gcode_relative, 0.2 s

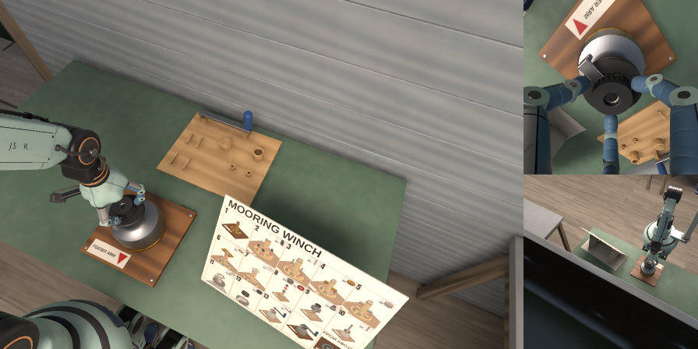R 306 43 178, 1 0 -100, 95 30 1, 55, tips 0 -35 146, 31 17 146, -31 18 146. Base. Camera 146 -375 867, 48 18 -86, 40 -92 4

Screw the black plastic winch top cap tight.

G91 G1 X0.0 Y0.0 Z0.0 A0.1 B0.0 C1.0 S54.5
